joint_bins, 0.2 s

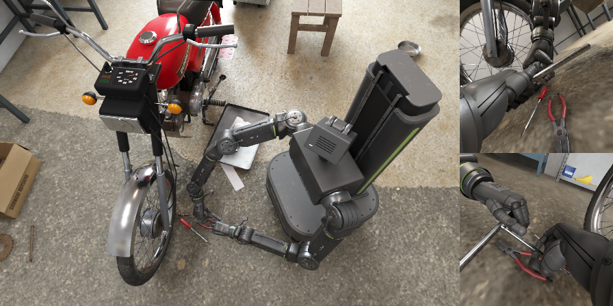R joints 82 13 -145 50 15 40 105, 563 -68 79, -33 24 -91, 58 82 0, 0, tips 15 34 90, 15 48 92, 5 38 53, -9 36 47, -18 35 43. L joints 18 17 -45 84 15 -14 19, 539 -23 76, 38 -43 -82, -74 40 -55, 0, tips 54 -81 66, 19 -40 56, 4 -41 53, -10 -39 49, -24 -38 46. Torso joints 37. Base. Camera 476 394 1551, -8 -47 -88, -95 30 -7

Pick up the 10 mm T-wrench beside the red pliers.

128 128 128 128 128 128 128 69 124 97 143 123 162 145 128 128 132 128 128 131 128 127 130 128 128 128 128 128 128 128 0 128 128 128 129 128 128 128 128 128 128 128 127 128 128 127 128 128 128 128
